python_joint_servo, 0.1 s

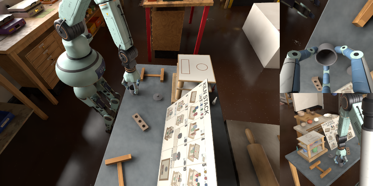R joints 22 36 124 5 16 -28, 357 -148 46, -1 0 -100, 100 3 -1, 52, tips 0 -33 146, 29 17 147, -30 17 146. Torso joints 312. Base. Camera 559 -726 705, -18 62 -76, 98 18 -9
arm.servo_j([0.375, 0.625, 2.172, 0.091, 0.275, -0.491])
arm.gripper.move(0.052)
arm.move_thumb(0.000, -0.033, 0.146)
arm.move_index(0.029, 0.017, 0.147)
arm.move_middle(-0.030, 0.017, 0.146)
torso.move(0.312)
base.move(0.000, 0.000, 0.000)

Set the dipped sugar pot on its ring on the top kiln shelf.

arm.servo_j([0.353, 0.570, 2.171, 0.070, 0.330, -0.449])
arm.gripper.move(0.037)
arm.move_thumb(0.000, -0.024, 0.144)
arm.move_index(0.016, 0.009, 0.142)
arm.move_middle(-0.017, 0.010, 0.143)
